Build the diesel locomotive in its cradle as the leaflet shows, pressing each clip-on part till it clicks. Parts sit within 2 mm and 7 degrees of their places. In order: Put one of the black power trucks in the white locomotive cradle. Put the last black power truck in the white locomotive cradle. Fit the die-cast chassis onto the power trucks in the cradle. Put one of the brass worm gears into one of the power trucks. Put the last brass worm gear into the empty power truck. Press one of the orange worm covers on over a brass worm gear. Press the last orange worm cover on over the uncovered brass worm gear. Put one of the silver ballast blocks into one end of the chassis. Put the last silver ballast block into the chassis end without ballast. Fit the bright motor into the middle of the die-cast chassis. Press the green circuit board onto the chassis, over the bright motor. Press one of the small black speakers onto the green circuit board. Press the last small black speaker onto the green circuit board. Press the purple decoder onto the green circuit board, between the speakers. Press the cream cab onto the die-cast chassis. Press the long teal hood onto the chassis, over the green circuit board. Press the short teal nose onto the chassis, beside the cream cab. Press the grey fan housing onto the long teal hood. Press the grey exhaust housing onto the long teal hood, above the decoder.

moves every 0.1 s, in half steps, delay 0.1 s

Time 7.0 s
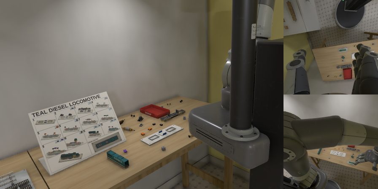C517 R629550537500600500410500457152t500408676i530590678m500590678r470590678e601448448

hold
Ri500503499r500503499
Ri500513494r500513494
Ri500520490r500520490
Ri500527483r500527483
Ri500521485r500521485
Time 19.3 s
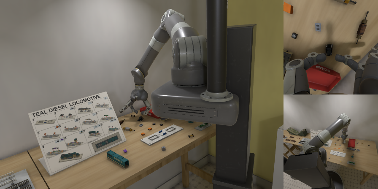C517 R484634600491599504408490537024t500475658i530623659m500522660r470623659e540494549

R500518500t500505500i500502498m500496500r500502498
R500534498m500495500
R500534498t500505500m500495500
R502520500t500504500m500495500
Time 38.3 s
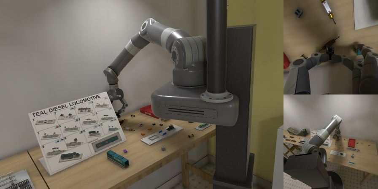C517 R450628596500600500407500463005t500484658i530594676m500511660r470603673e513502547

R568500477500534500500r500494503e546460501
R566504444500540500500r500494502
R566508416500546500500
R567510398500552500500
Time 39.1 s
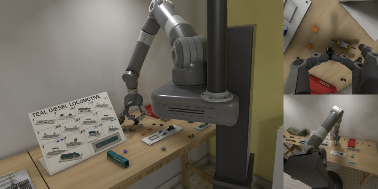C517 R481631564500600501405500530005t500484658i530594676m500511660r470594676e526479541

R572506391498556500500
R569504394498554500500
R561506406498548498500
R549510421498540498500
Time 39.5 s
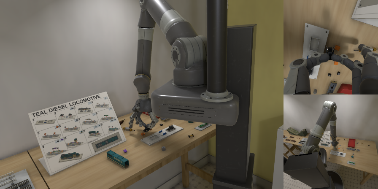C517 R497632541499600500425499566005t500484658i530594676m500511660r470594676e515467531

R534514446500526498500
R522516469500514498500
R511512485498508500500
R502504496498502500500
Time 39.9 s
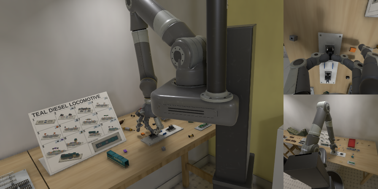C517 R503635531500600500438500578005t500484658i530594676m500511660r470594676e500467523

hold
hold
hold
hold
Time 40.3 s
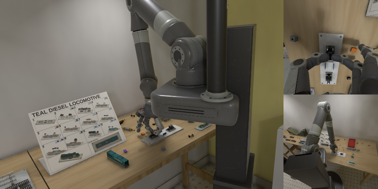C517 R503636531500600500438500579005t500484658i530594676m500511660r470594676e500468524

R502508498504500504500
R502514498510500507500e434522469
R500512500508500505500e442520474
R500506500
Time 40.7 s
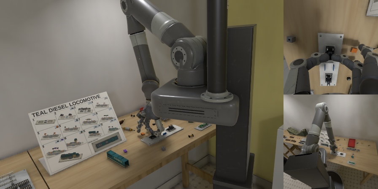C517 R503638531497600504438495578005t500484658i530594676m500511660r470594676e494470521

R502504500
R500504500
hold
hold
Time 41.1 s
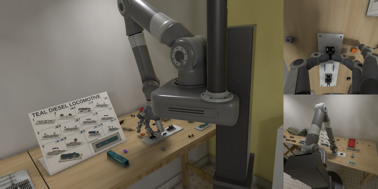C517 R503638531496600504438495578005t500484658i530594676m500512660r470594676e491471520

Rt500503498m500494497
R500502500t500501500m500499500
R500500500t500498500m500501500
Rt500497500m500503500
R500496500t500495500m500505500
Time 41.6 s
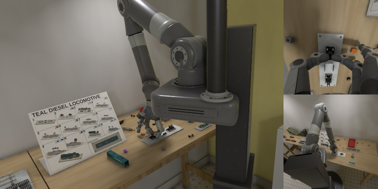C517 R503638531496600504438495578005t500483658i530594676m500512660r470594676e491471520

R500492500i500502499m500505500r500502499
R502482500t500499500i500516492m500504500r500516492
R504474506i500520489r500519490
R510472525502500502500i500516490r500522487
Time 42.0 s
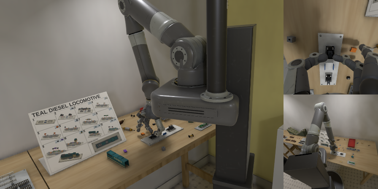C517 R504636531497600504438495578014t500479658i530599674m500517660r470598674e493469520

R521478544504500504500i500515489r500516489
R533486570504500504500i500510493r500510492
R542492587506500504500i500507495r500504496
R540494583i500504497r500504497e580500535
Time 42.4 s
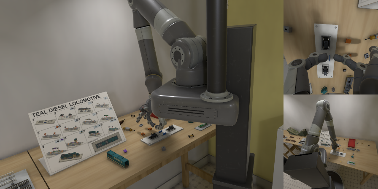C517 R508631540494600507438491578015t500480658i530620661m500518660r470622660e505464524

R532496566504500502500i500503498e576502531
R526498560504500502500e586504530
R528500560504500504500e598508529
R528500558504500504500e609512525
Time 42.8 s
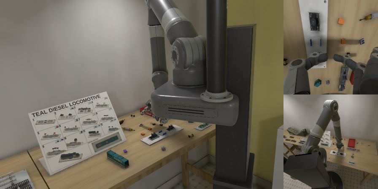C517 R515630556492599510438488578015t500480658i530624657m500518660r470624657e524465531

R526498554504500502500i500502498e603514519
R523498552504500502500i500502498e587516512
R523498552504500504500e576518509
R533498570504498504500e584526510
